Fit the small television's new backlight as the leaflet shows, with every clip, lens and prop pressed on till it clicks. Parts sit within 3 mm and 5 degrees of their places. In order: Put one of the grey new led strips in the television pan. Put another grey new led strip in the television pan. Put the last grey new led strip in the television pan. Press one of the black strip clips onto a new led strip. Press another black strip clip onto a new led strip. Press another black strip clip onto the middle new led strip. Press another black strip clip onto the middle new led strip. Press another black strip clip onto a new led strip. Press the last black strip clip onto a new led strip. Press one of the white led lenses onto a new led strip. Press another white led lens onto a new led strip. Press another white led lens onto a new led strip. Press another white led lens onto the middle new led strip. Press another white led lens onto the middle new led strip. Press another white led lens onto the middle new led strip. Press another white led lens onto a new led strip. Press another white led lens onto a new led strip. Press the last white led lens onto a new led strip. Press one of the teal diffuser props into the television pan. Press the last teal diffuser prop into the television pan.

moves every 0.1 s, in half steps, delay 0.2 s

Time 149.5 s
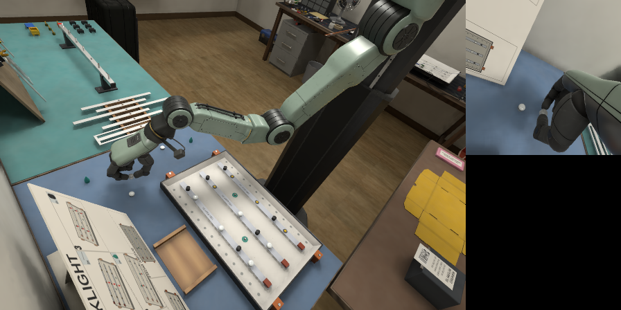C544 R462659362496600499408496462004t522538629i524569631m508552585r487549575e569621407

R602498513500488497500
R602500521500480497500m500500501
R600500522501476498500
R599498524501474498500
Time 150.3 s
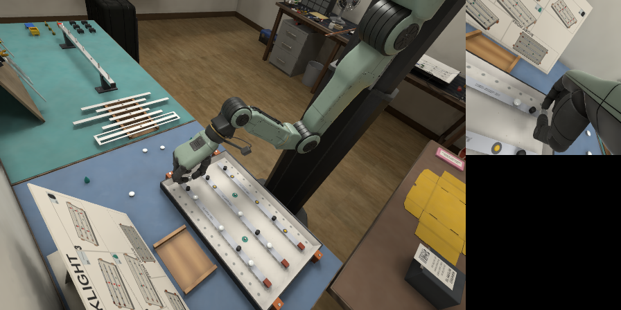C544 R505656367496600499418496442004t522538629i524569631m508552586r487549575e603634418

R554504513
R533506506501496498500
R516504503
R504502501
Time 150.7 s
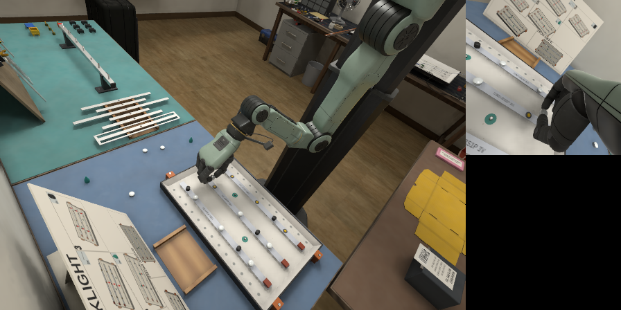C544 R522656371497600498426496433004t522538629i524569631m508552586r487549575e616635424

hold
hold
R502508491t501502500
R501518483m500500499
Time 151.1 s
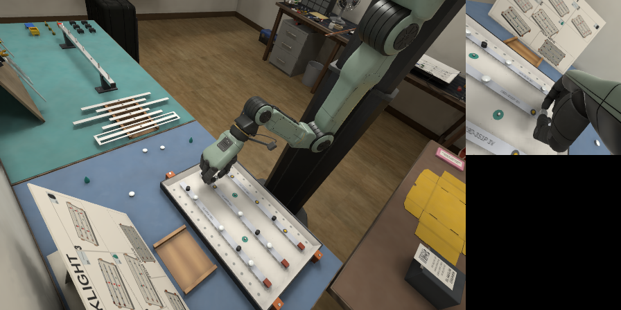C544 R524657371497600499426497432004t522538629i524569631m508552586r487549575e618635424

R501522483t501503500i501498499
R502522488t500503499i500497499m500500498r500500499
R501520496
R500518500
